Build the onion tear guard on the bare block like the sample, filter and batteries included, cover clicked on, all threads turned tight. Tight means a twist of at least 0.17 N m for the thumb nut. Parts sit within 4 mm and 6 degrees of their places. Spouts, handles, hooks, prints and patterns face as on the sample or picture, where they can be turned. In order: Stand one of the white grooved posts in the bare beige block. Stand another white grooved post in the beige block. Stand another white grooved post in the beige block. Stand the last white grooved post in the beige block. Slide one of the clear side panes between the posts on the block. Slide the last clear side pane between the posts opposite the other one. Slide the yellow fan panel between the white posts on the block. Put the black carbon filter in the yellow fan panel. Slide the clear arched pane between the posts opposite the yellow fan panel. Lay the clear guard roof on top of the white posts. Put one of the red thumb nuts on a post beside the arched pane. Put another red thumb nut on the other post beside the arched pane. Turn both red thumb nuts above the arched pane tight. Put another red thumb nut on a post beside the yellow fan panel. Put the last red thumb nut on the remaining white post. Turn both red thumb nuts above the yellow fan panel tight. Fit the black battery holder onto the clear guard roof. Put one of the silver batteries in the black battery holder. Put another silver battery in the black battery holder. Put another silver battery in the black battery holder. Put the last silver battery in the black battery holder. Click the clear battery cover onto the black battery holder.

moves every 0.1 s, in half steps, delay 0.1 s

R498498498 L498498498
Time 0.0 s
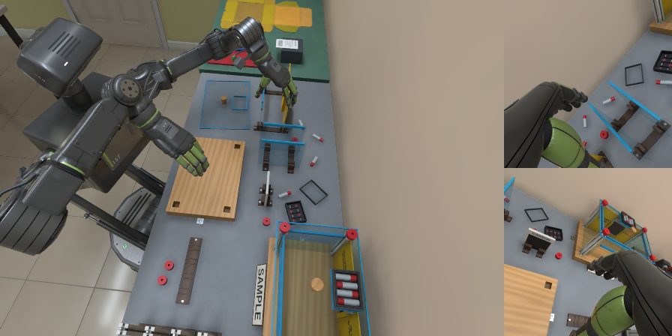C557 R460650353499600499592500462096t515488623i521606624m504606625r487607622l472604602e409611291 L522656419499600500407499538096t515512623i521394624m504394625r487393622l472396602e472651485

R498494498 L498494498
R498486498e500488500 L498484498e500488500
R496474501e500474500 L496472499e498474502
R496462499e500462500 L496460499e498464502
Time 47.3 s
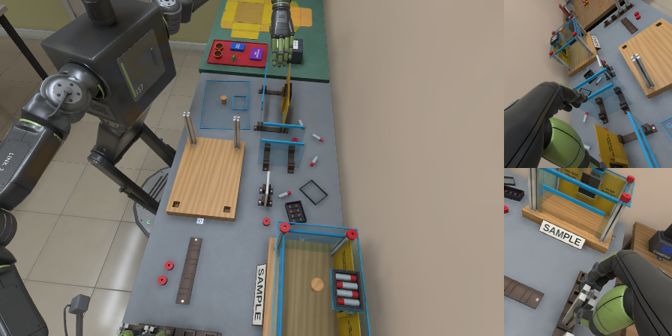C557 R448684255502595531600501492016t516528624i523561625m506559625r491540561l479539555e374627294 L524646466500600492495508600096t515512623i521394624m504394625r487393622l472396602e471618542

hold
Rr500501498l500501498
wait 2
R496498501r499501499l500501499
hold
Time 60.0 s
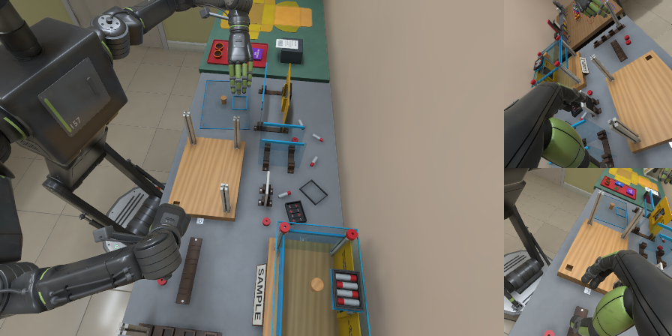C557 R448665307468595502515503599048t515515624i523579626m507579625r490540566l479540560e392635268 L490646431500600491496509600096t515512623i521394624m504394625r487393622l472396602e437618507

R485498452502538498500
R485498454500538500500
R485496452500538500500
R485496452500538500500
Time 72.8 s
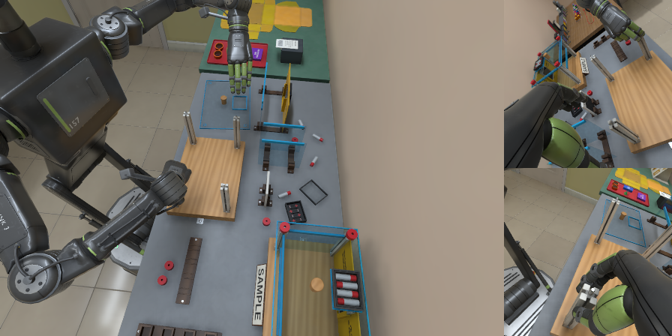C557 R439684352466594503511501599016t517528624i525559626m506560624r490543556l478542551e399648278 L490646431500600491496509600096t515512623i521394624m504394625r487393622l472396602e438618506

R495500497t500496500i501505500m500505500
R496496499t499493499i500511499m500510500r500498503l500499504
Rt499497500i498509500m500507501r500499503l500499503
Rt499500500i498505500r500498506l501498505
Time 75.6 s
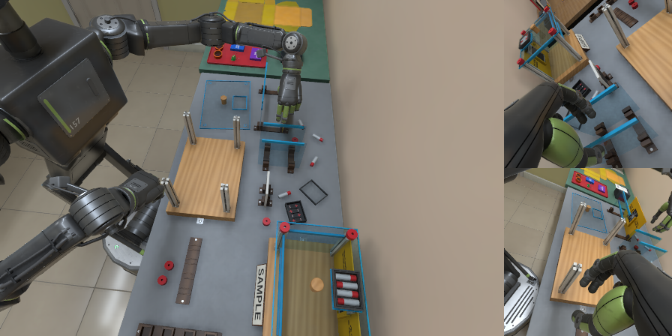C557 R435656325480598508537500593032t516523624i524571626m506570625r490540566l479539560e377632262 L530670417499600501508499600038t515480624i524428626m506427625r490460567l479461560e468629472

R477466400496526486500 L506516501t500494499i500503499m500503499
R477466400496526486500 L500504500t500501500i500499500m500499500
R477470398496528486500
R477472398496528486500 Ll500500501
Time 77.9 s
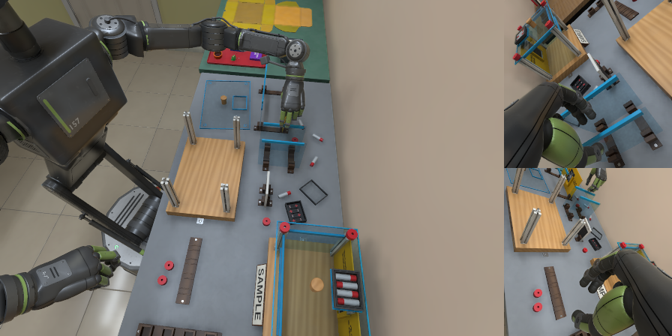C557 R426647279505600506573492568032t516523624i524571626m506570625r490540566l479539560e335619260 L533677417500600502509498600031t515476624i523431625m506430625r490459566l478461560e470631468

L500542502t500497500i500504500m500504500
L500540502t500497500i500504500m500504500
L498530500t500497500i500504500m500504500
L496518501t500497500i500504500m500504500
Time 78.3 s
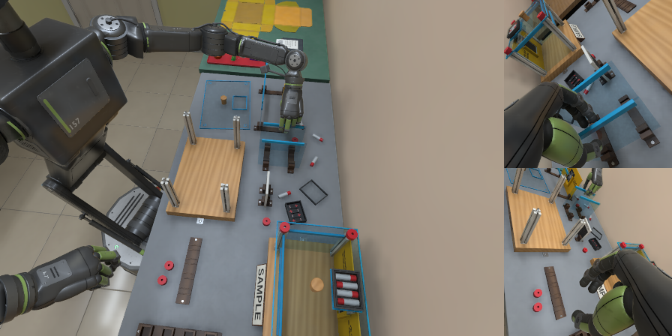C557 R426647279505600506573492568032t516523624i524571626m506570625r490540566l479539560e335619260 L533685417500600502509498600022t515472624i523436625m506436625r490459566l478461560e470635466

L498508500t500497500i500504500m500504500
L498504502t500497500i500504500m500504500
Lt500502500i500505500m500504500
Li500505500m500504500
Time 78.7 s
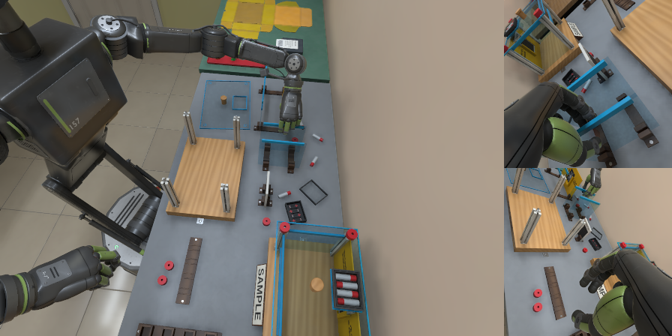C557 R426647279505600506573492568032t516523624i524571626m506570625r490540566l479539560e335619260 L533688417500600502509498600013t516469624i523441625m506440625r490459566l478461560e470636466

Li500505500m500504500
Li500505500m500504500
Li500505500m500504500
Lm500504500
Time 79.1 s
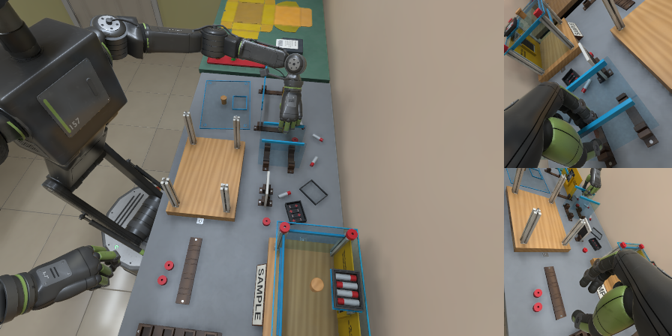C557 R426647279505600506573492568032t516523624i524571626m506570625r490540566l479539560e335619260 L533688417500600502509498600011t515472624i524446626m506445625r490459566l478461560e470636466

Lt500495499i500502499m500501499l501500499
Lt501488498i499504498m500503498r500500498l501499498
Lt500495500i501500500m500502500r500500501l501500500
Lt499500501i500498501l500500501
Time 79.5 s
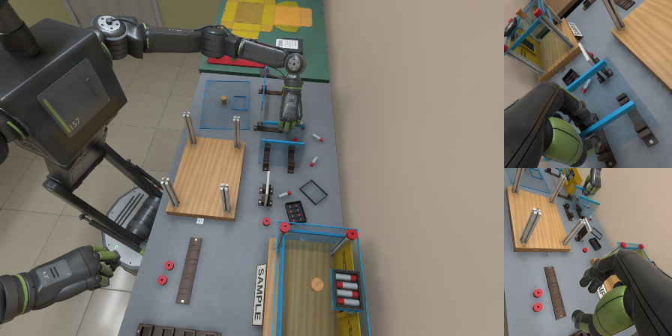C557 R426647279505600506573492568032t516523624i524571626m506570625r490540566l479539560e335619260 L533688417500600502509498600003t516467623i523451625m506448624r490459565l479461559e470636466

Lt500497499i499503499m500500499r500501500l500501500
Lt501487496i498506497m500504497r500500497l500500497
Lt502479493i497511496m499509496
Lt502481493r500500497l501499497
Lt502483494i497511496m499508496r500500497l501499497
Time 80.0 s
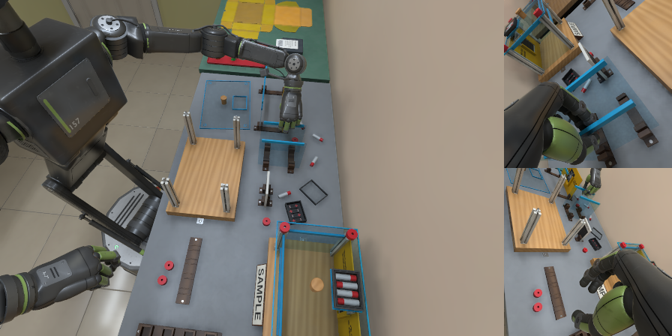C557 R426647279505600506573492568032t516523624i524571626m506570625r490540566l479539560e335619260 L533688417500600502509498600000t515464623i523450625m506450624r490460563l479461557e470636466

hold
Lt502482493r500500497l500500498
Lr500499497l500500498
hold
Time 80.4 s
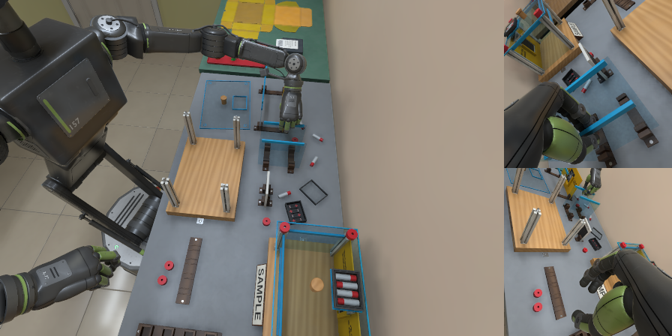C557 R426647279505600506573492568032t516523624i524571626m506570625r490540566l479539560e335619260 L533687417500600502509498600000t515464624i523452625m505451624r490460561l479460554e470636466

L498494500r500499498l500499498
L498486500
L498468502r500499498
L498450502
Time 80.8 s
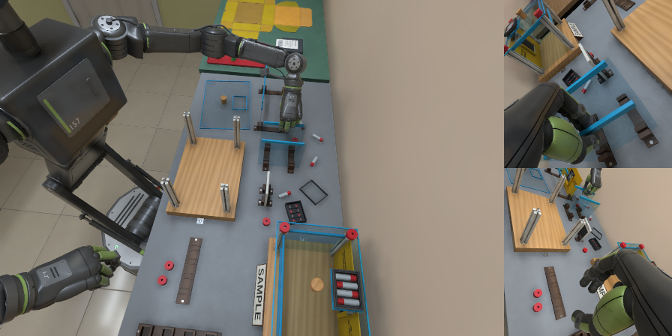C557 R426647279505600506573492568032t516523624i524571626m506570625r490540566l479539560e335619260 L533687417500600502509498600000t515464624i523451625m505451624r490459557l478459552e470636466

L498428500t501482493l500499499
L496412501e505460505
L492402501
L488398502
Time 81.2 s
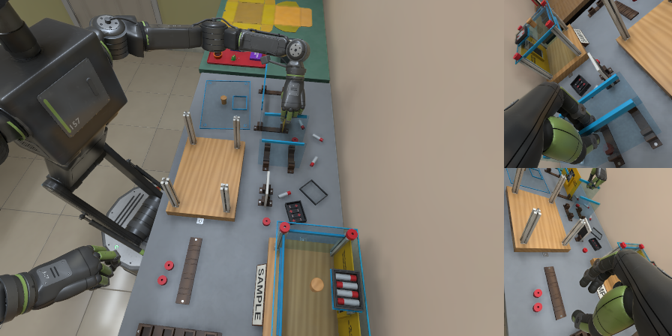C557 R426647279505600506573492568032t516523624i524571626m506570625r490540566l479539560e335619260 L533673417500600501509499600000t515464623i523451625m505451624r490458556l478458551e470630468

L478400501
L468402501498500500500
L452410501
L438422503e482478539
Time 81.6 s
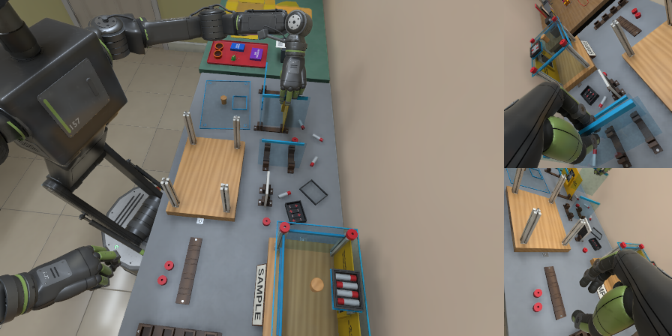C557 R426647279505600506573492568032t516523624i524571626m506570625r490540566l479539560e335619260 L530655417500600501509499600000t515464623i523451625m505451624r490458556l478458551e470623471

L424436503e473484549
L411450503e467490553
L403462502e464494554
L401472503498500502500e460496555
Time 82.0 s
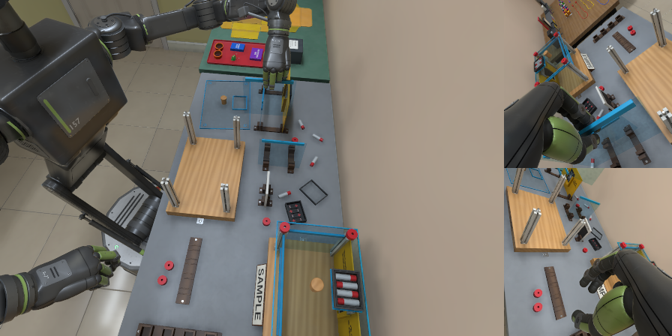C557 R426647279505600506573492568032t516523624i524571626m506570625r490540566l479539560e335619260 L516639417501600501509499600000t515464623i523451625m505451624r490458556l478458551e464619481

L399480503
L397486503
L397490503498500500500
L401496503
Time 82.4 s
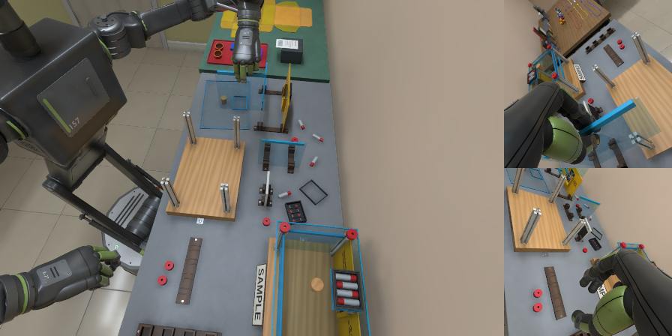C557 R426647279505600506573492568032t516523624i524571626m506570625r490540566l479539560e335619260 L495634418500600501509499600000t515464623i523451625m505451624r490458556l478458551e455618493

L411502503
L426506503
L444512502
L462512502
